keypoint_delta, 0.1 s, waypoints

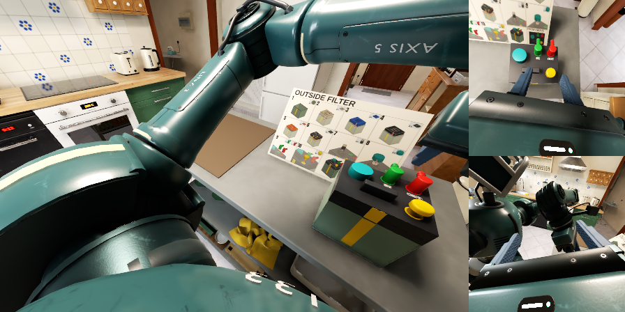R 309 32 24, -89 7 45, 40 -36 84, 110. L 310 153 160, 47 78 41, 66 0 -75, 55. Base. Head 48 39. Camera 455, 0 63 78, 100 0 0

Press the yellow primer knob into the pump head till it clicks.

R500501500 L463472496511500489493500511 B500500500 E499500
